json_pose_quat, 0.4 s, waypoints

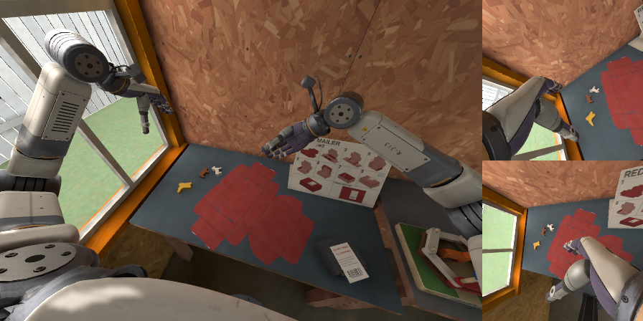R 507 56 416, -45 75 -48, 75 2 -66, 96, tips 15 -12 123, 21 106 124, 4 106 125, -13 107 122, -28 104 102. L 484 404 472, 0 0 -100, -100 0 0, 96, tips 15 12 123, 21 -106 124, 4 -106 125, -13 -107 122, -28 -104 102. Camera 127 23 749, 67 20 -72, 28 -96 0
{"right": {"position": [0.507, 0.056, 0.416], "rotation": [0.508, -0.698, -0.503, -0.044], "gripper": 0.096, "thumb": [0.015, -0.012, 0.123], "index": [0.021, 0.106, 0.124], "middle": [0.004, 0.106, 0.125], "ring": [-0.013, 0.107, 0.122], "little": [-0.028, 0.104, 0.102]}, "left": {"position": [0.484, 0.404, 0.472], "rotation": [0.000, -0.707, 0.707, 0.000], "gripper": 0.096, "thumb": [0.015, 0.012, 0.123], "index": [0.021, -0.106, 0.124], "middle": [0.004, -0.106, 0.125], "ring": [-0.013, -0.107, 0.122], "little": [-0.028, -0.104, 0.102]}}

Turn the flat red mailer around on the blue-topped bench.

{"right": {"position": [0.496, 0.126, 0.426], "rotation": [0.797, -0.600, -0.039, 0.055]}}
